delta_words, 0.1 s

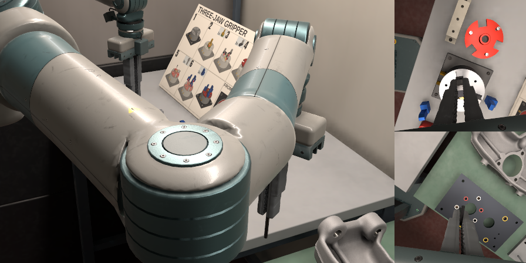R 118 497 673, 0 100 0, 80 0 -59, 4. L -162 602 1312, 0 100 0, 58 0 82, 11. Base. Camera 735, 1 48 88, 100 -1 0

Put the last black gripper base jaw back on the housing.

R right 0 close 4 L left 1 down 30 near 1 tipaway 0 close 11 B500500500
